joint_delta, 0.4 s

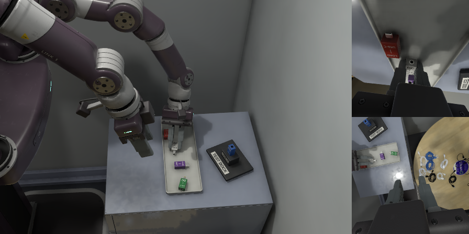R joints 0 -1 17 119 0 29 0, 411 -188 340, 27 0 -96, 1 -100 0, 32. L joints -4 70 19 66 49 41 42, 494 47 23, -10 -49 -86, 98 -18 -1, 19. Torso joints 710. Base. Camera 438 -692 1006, 5 66 -75, 100 -6 1

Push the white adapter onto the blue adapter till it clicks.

R500500500500500500499500 L495487501511491492507481 B500500500
